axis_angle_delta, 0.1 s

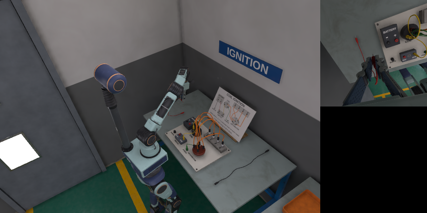R 572 263 266, -12 3 -99, -21 -98 -1, 11. Base. Camera -394 -944 1518, 39 66 -65, 78 -60 -14

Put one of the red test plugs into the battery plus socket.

position: -1.2 -4.6 -4.9; rotation: 0.17 0.97 0.17 11.5; gripper: 0.0
base: 0.0 0.0 0.0
